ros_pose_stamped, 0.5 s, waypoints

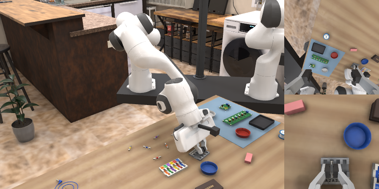R 731 34 24, 28 42 -86, 83 -56 0, 5. L 593 334 277, 0 0 -100, 96 -27 0, 80. Camera 1578 18 678, -87 -21 -45, -22 98 -4
right_pose: {position: {x: 0.7312, y: 0.0339, z: 0.0243}, orientation: {x: -0.851, y: -0.455, z: -0.232, w: 0.123}}
right_gripper: {position: 0.0052}
left_pose: {position: {x: 0.5927, y: 0.3337, z: 0.2771}, orientation: {x: 0.797, y: 0.604, z: 0.000, w: 0.003}}
left_gripper: {position: 0.0800}

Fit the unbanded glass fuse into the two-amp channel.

right_pose: {position: {x: 0.7313, y: 0.0337, z: 0.0192}, orientation: {x: -0.851, y: -0.455, z: -0.233, w: 0.123}}
right_gripper: {position: 0.0153}
left_pose: {position: {x: 0.5927, y: 0.3335, z: 0.2770}, orientation: {x: 0.797, y: 0.604, z: 0.000, w: 0.003}}
